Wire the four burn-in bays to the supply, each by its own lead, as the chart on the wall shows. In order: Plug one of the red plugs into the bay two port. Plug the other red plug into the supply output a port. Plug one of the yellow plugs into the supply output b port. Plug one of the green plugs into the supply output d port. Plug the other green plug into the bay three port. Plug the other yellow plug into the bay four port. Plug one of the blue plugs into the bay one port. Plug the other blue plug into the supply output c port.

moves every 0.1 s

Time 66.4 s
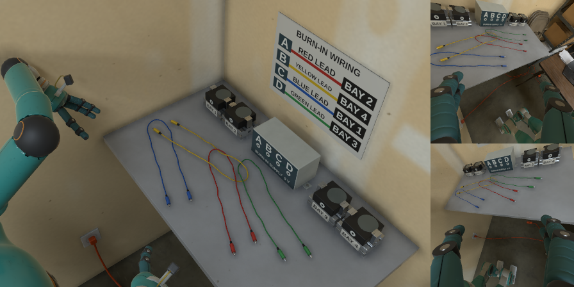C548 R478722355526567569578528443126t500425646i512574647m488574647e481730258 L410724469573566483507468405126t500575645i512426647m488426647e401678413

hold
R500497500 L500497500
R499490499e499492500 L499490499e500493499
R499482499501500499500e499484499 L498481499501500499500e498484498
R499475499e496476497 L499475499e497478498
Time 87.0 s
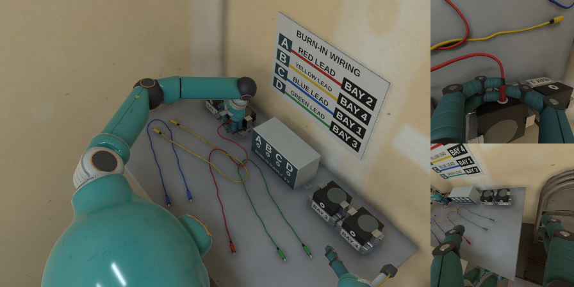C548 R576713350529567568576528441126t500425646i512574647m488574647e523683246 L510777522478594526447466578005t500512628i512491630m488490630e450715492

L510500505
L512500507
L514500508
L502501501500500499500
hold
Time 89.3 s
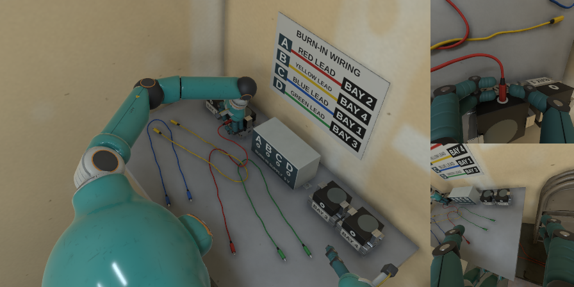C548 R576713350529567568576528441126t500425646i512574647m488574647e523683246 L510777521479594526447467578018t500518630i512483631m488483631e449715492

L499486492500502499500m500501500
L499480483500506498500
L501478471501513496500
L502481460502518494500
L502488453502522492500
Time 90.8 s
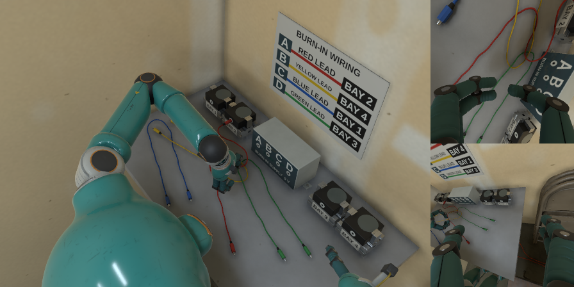C548 R576713350529567568576528441126t500425646i512574647m488574647e523683246 L513764451524592531552461576017t500517629i512484631m488484630e451710492

L502498447495526514500
L503499448494526515500
L503501448492525515500
L503505448491523514500
L503510452491520512500
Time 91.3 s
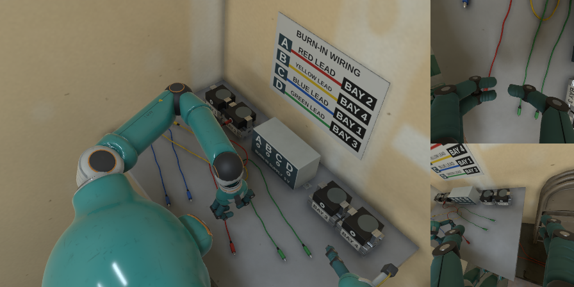C548 R576713350529567568576528441126t500425646i512574647m488574647e523683246 L514765419508599509590489541017t500517629i512484631m488484630e473712482

L502516459492517510500
L501518469493512507500
L501516479496507503500
L501511488
hold
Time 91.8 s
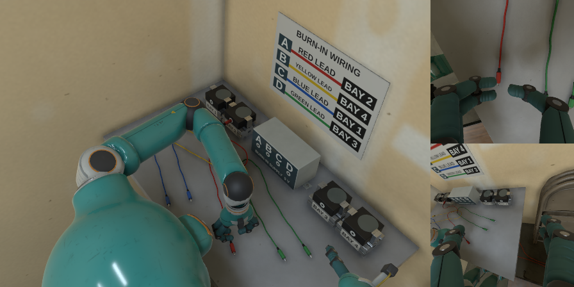C548 R576713350529567568576528441126t500425646i512574647m488574647e523683246 L514772407500600501596500527017t500517629i512484631m488484630e482719474

hold
hold
L500500500
L499503500500501500500t500504500i500496500m500496500
L496516498499504500500
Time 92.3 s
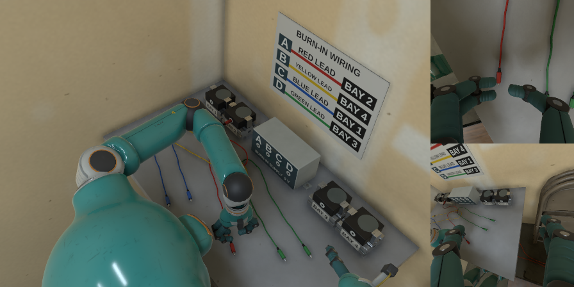C548 R576713350529567568576528441126t500425646i512574647m488574647e523683246 L514773406500600500596500526017t500518629i512483631m488484631e482719474

L494529497499506500500
L495530499
L498524500
L500518500
L500513500
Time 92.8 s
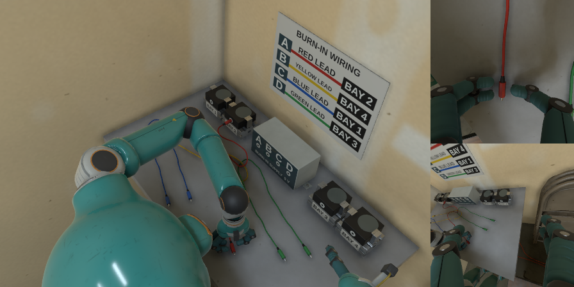C548 R576713350529567568576528441126t500425646i512574647m488574647e523683246 L512787405500600499598500522024t500521629i512480631m488480631e480727474

L500509500
L500506500
L500503500
hold
Lm500499501
hold
Lt500495501i500504501m500503501
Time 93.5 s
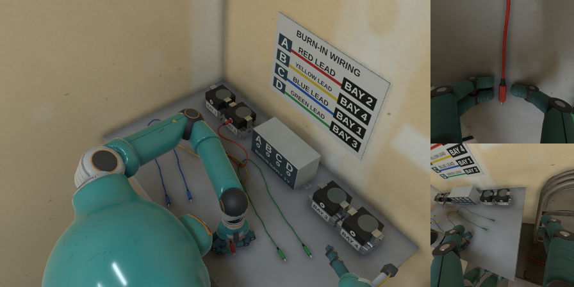C548 R576713350529567568576528441126t500425646i512574647m488574647e523683246 L512789405500600499598500521024t500521629i512480630m488480630e480729474

Lm500504501
Li500505500
Lt500497500i500505500m500505500
Lt500498500i500505500m500505500
Lt500497500i500505500
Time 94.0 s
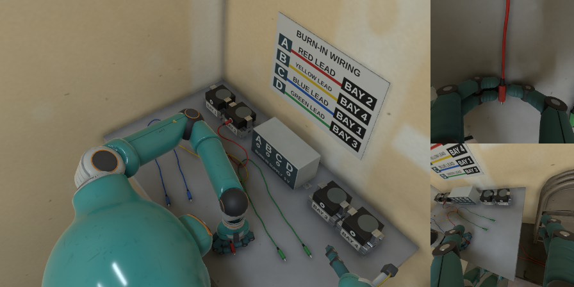C548 R576713350529567568576528441126t500425646i512574647m488574647e523683246 L512789405500600499598500521012t500515629i512487630m488487630e480729474

Lt500497500i500505500m500504500
Li500504501m500504501
Lt500502501i500502501m500501501
Lt500497498i500503499m500502499
Lt500491494i500506496m500506496
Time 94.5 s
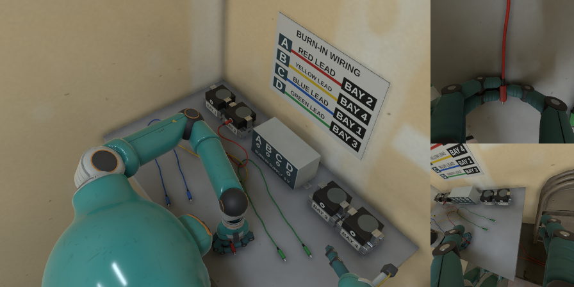C548 R576713350529567568576528441126t500425646i512574647m488574647e523683246 L512789405500600499598500521008t500514629i512490630m488489630e480729474

Lt500487492i500509494m500509495
hold
L500496500t500488493i500510495m500510495
L500489500
L501478500501497498500
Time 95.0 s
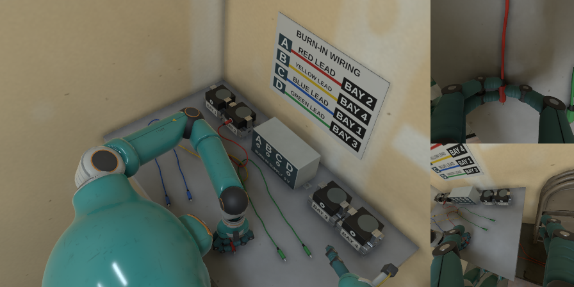C548 R576713350529567568576528441126t500425646i512574647m488574647e523683246 L512786406501600500598500522005t500512628i512491630m488490629e480728474

L501469500501492496500i500511495
L500462504502486493500
L500459511502481490500
L503463523501477488500
L505471535500474487500
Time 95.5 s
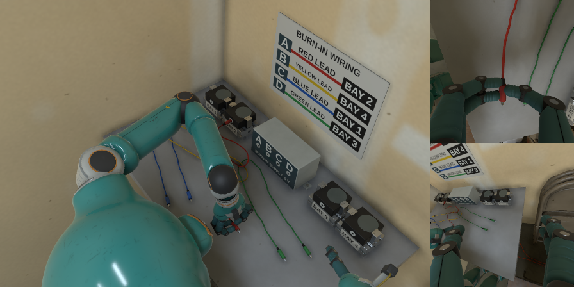C548 R576713350529567568576528441126t500425646i512574647m488574647e523683246 L513766413517598505584483552004t500512628i512492630m488490629e478716479

L506483544499472487500
L506493548497471488500
L506499550495471489500
L507500550494470491500
L508500550492469495500
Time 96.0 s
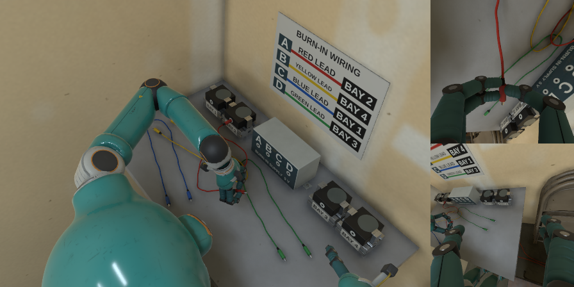C548 R576713350529567568576528441126t500425646i512574647m488574647e523683246 L517763439530595511539477589004t500512629i512492630m488490629e454715491

L508500550491469498500
L508500551491470500500
L508500551490470503500
L508500550490471506500
L509501549491472508500
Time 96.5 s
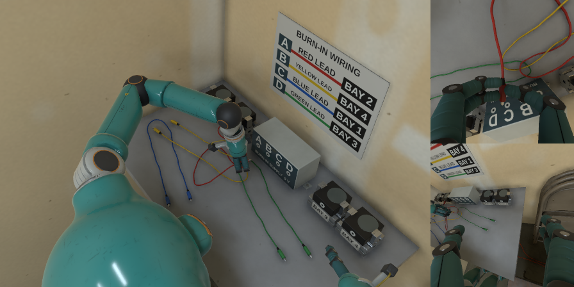C548 R576713350529567568576528441126t500425646i512574647m488574647e523683246 L522763467519598507485496599004t500512629i512492630m488490630e442714493

L511506549493473510500
L512513547494474511500
L512522537495478510500
L510528525497483508500
L508526514500490504500
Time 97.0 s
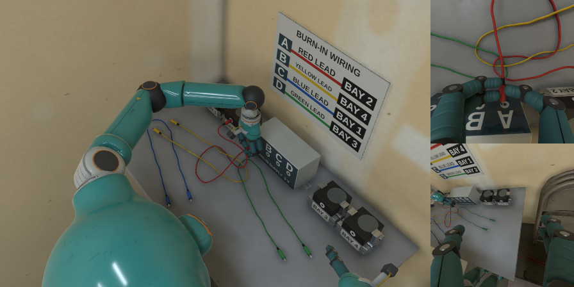C548 R576713350529567568576528441126t500425646i512574647m488574647e523683246 L528773486500600500447500585004t500512629i512492630m488490630e452718491

L505520507
L502510502
L501503501
hold
hold
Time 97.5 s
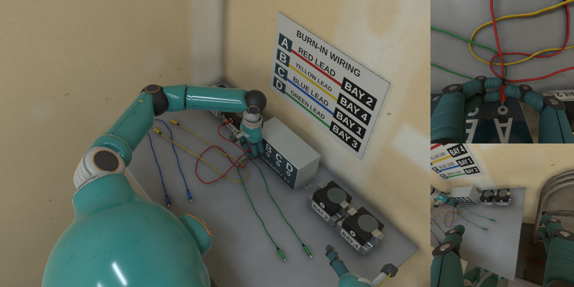C548 R576713350529567568576528441126t500425646i512574647m488574647e523683246 L529777488500600501446499584004t500512629i512492630m488490630e453720490

L493499492500502499500e492496503
L486497485501504498500
L484493477505509494500
L486489471509515489500
L489487464511520488500
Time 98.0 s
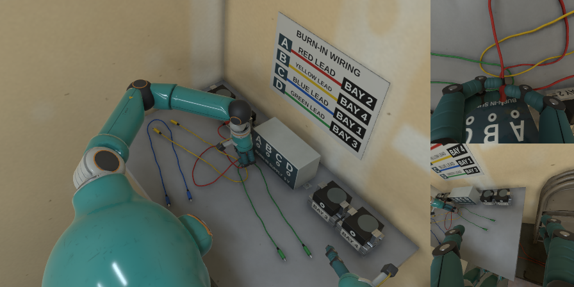C548 R576713350529567568576528441126t500425646i512574647m488574647e523683246 L522773477513599510461495592004t500512629i512492630m488490630e444718493

L492487460512524489500
L493491456512527493500
L492496453511529498500
L493501452506529505500
L495505454502528511500
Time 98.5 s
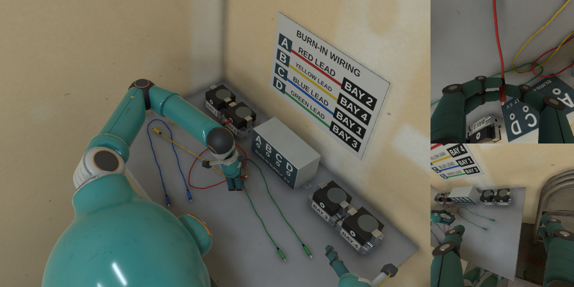C548 R576713350529567568576528441126t500425646i512574647m488574647e523683246 L518771452525595517511480597004t500512629i512492630m488490630e446717493

L495511459497527516500
L496517463494524518500
L497521470493519517500
L498522477493515513500
L498520484495510508500
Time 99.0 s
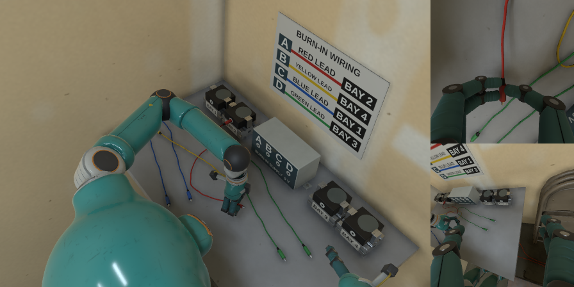C548 R576713350529567568576528441126t500425646i512574647m488574647e523683246 L516781435502600501550498587004t500512629i512492630m488490630e461722487

L498517490497505504500
L499513495
L500511498
L500508500
L500505500
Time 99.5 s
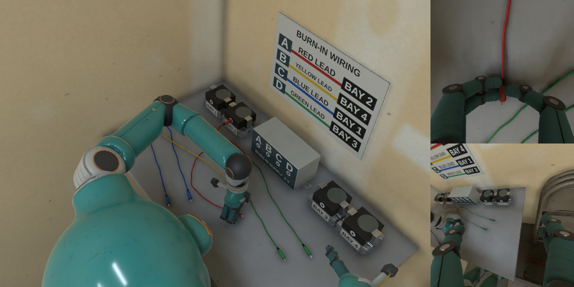C548 R576713350529567568576528441126t500425646i512574647m488574647e523683246 L515787433499600499552501585004t500512629i512492630m488490630e462727486

hold
L500501500
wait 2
Lt500491494i500508496m500508496
Lt500497498i500503499m500503499
Lt500501500i500499500m500499500
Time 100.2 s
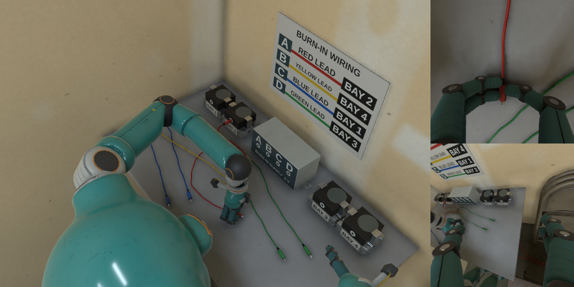C548 R576713350529567568576528441126t500425646i512574647m488574647e523683246 L515787433500600499552501585005t500512629i512491631m488490630e462727486

Lt500502500i500498500m500498500
Lt500503500i500496500m500496500
Lt500505500i500494500m500495500
Lt500508500i500490500m500492500
hold
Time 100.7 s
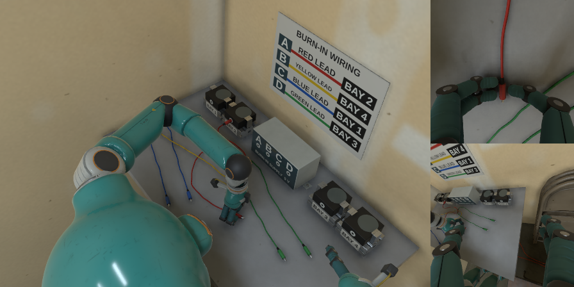C548 R576713350529567568576528441126t500425646i512574647m488574647e523683246 L515787433500600499552501585015t500517629i512486630m488485630e462727486

hold
Lt500501501m500497501
hold
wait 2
L500503501
L500505501501500499500
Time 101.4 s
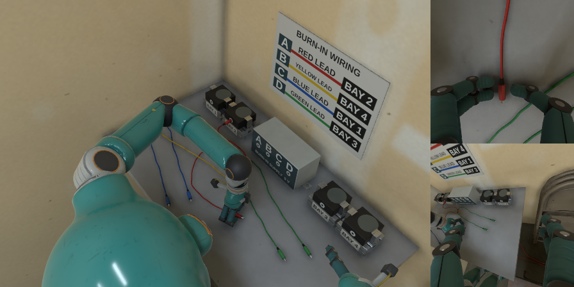C548 R576713350529567568576528441126t500425646i512574647m488574647e523683246 L515788433500600500552500585025t500521630i512480630m488480631e462727486

L500505501
L500504500
hold
hold
L501502500t500495500i500504501m500504501
L502502499t500494500
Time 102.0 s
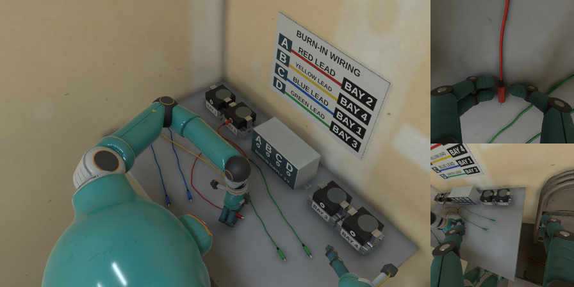C548 R576713350529567568576528441126t500425646i512574647m488574647e523683246 L516789433501600500552500585021t500519630i512481630m488481630e462728486

Li500505501m500504501
Lt500496500i500505500m500505500
Li500505500m500505500
Lt500498500i500505500
Lt500497500i500505501m500504501
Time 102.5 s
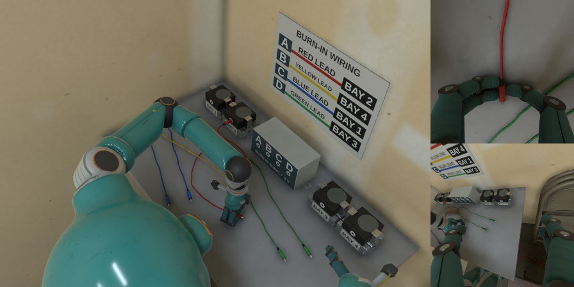C548 R576713350529567568576528441126t500425646i512574647m488574647e523683246 L516789433501600500552499585009t500514630i512488630m488488630e462728486

Lt500497500i500505501m500504501
Lt500501500i500499500m500500501
Lt500496497i500503498m500503498
Lt500491493i500507495m500507495
L500501500t500487491i500510494m500510494
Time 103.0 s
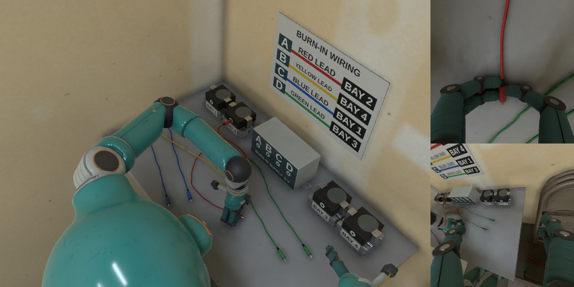C548 R576713350529567568576528441126t500425646i512574647m488574647e523683246 L516789433500600500552500585006t500512628i512490630m488489629e462728486

L500496500t500489493m500509495
L500490500t500488493i500510495m500510495
L500480500501498498500
L500472501502494496500i500510495
L501465503503490492500i500511495e495478506
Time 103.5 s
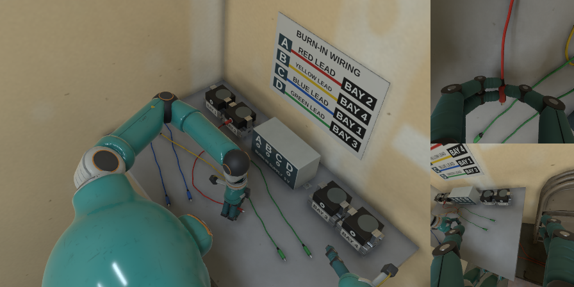C548 R576713350529567568576528441126t500425646i512574647m488574647e523683246 L516779433505600503547496588005t500511628i512491630m488489629e462724487

L501463507504486488500
L502464517504483485500
L503469528503481484500
L505479539501478486500
L507490546498476489500
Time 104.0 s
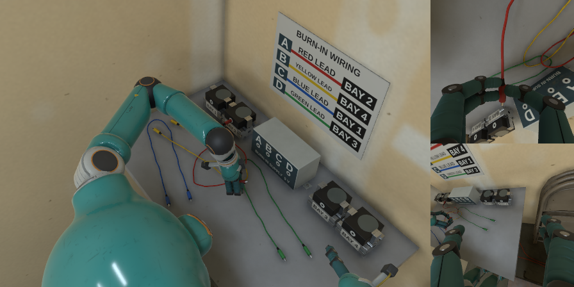C548 R576713350529567568576528441126t500425646i512574647m488574647e523683246 L518764448527595513510484598004t500511628i512491630m488489629e450714492

L508497550495476493500
L508500551493476498500
L509501550491476503500
L510503548490477508500
L510508545490479511500
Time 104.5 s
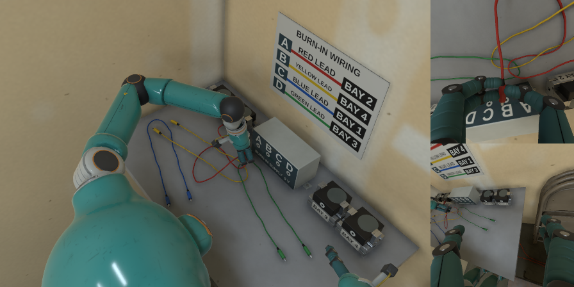C548 R576713350529567568576528441126t500425646i512574647m488574647e523683246 L523764472520598510470496595004t500511628i512491630m488489630e441713494

L511515540491481513500
L511522532493484512500
L510526522495488510500
L507524512498493506500
L505518506
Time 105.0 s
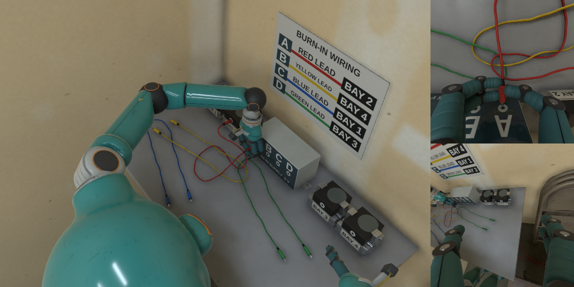C548 R576713350529567568576528441126t500425646i512574647m488574647e523683246 L528776487499600500446500584004t500511628i512491630m488489630e453719491

L502510502
hold
L500500500
hold
hold
L502499501500499500500
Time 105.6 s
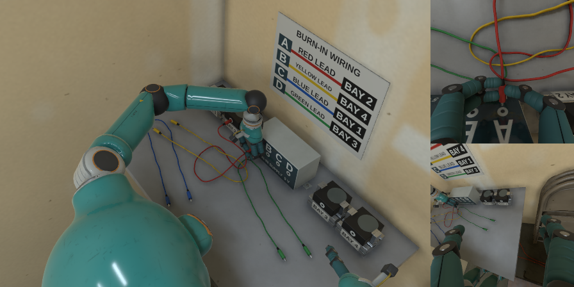C548 R576713350529567568576528441126t500425646i512574647m488574647e523683246 L528778488499600500446499584004t500511628i512491630m488489630e454720490

L504498502499498500500
L505498503
L505499503500499501500
L504500503
L504500504
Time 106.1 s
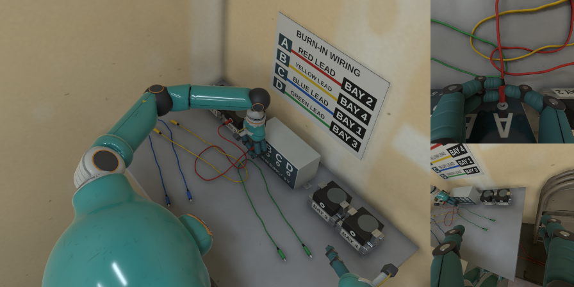C548 R576713350529567568576528441126t500425646i512574647m488574647e523683246 L531777489498600499444499583004t500511628i512491630m488489630e456720489

L505499504
L506499504
L506499505
L507499505
L508499506
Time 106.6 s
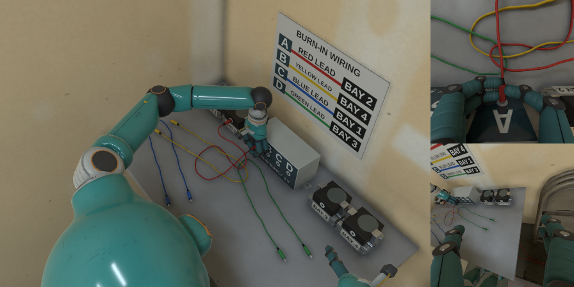C548 R576713350529567568576528441126t500425646i512574647m488574647e523683246 L532777490498600499444499583004t500511628i512491630m488489630e458720489

L509499507
L509499507
L510499508
L512500509
L502501501500500500500
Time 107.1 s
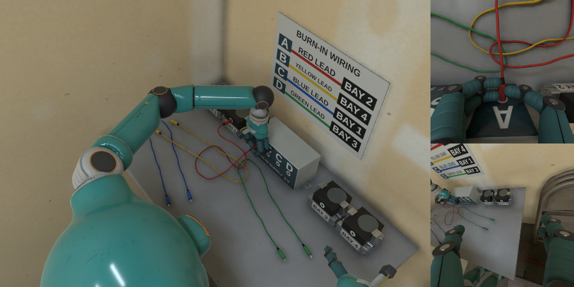C548 R575712349529567569576528441126t500425646i512574647m488574647e523683246 L533777491498600500445499583004t500511628i512491630m488490630e460720488

L501501501
hold
hold
hold
hold
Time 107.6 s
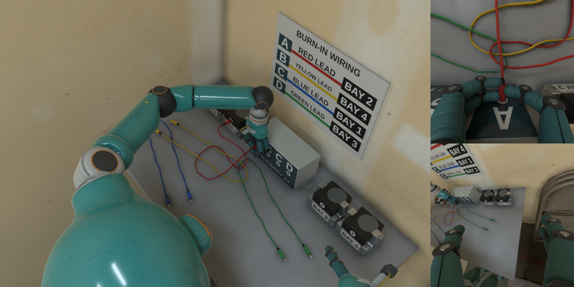C548 R576713350529567568576528441126t500425646i512574647m488574647e523683246 L533777491497600499445499583004t500511628i512491630m488490630e459720488

L501500501500500499500
L500500500
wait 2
Lt500488493i500511494m500511495
Lt500492496i500507496m500507497
Lt500500499i500499498m500500499
Lt500505501i500493500m500495500
Lt500506501i500493500m500494500
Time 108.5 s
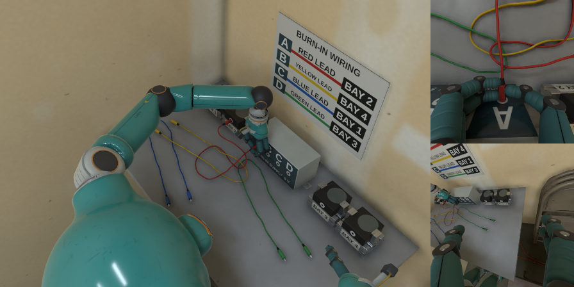C548 R576713350529567568576528441126t500425646i512574647m488574647e523683246 L533777491498600499445500583008t500513628i512489630m488488630e458720489

Lt500506502i500493501m500494501
Lt500503501i500497501m500497501
Li500499500
L499499500500499500500
L498491499501498499500t500499500
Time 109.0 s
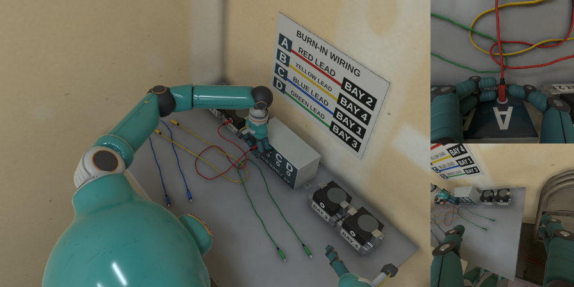C548 R576713350529567568576528441126t500425646i512574647m488574647e523683246 L533777491498600499444500583018t500518630i512483631m488483631e458720489

L495482500503496497500m500501500
L488478503508492494500
L481480507512487490500
L476485511515484486500
L472490514516482483500
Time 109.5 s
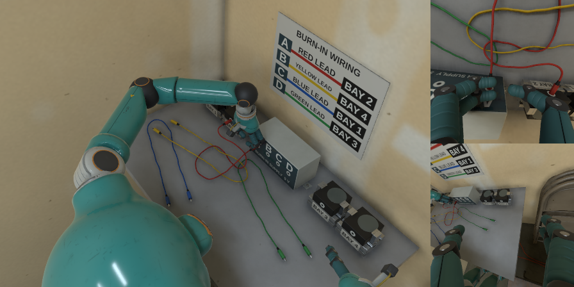C548 R576713350529567568576528441126t500425646i512574647m488574647e523683246 L525767494511598517430496571017t500517630i512483631m488484631e444715493

L471495515515481481500
L471497516513481480500
L470499517511481479500
L469499518509480478500
L467499520504478477500
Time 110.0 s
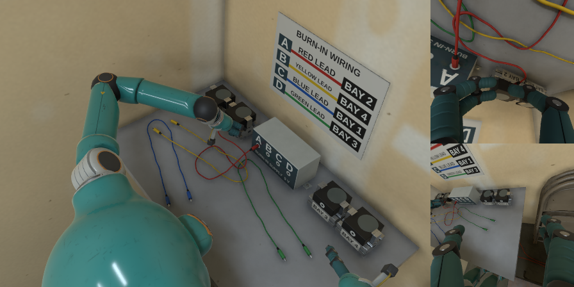C548 R576713350529567568576528441126t500425646i512574647m488574647e523683246 L509765504533582547410513541017t500517630i512483631m488484631e417712494

L466499522500477477500
L464499524494476479500
L463498524489475481500
L463498525484475486500
L465498524480476491500
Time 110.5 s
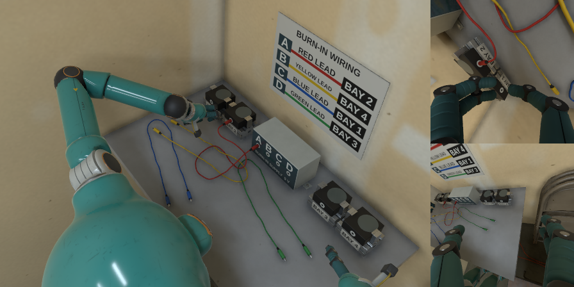C548 R576713350529567568576528441126t500425646i512574647m488574647e523683246 L490764517537576553412547493017t500517630i512483631m488484631e396699486

L468498523477477496500
L469499522476478500500
L471500521477479503500
L473502520477480505500
L474505519478481508500
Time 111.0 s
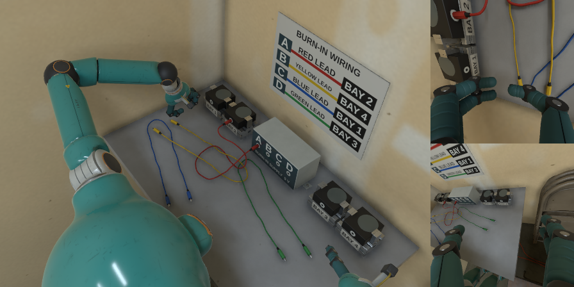C548 R576713350529567568576528441126t500425646i512574647m488574647e523683246 L473764528519594528426533441017t500517630i512483630m488484631e394694484

L475508519479482509500
L477512517482483509500e519518511
L480514514486486509500
L484513511492491506500
L488513507496495503500
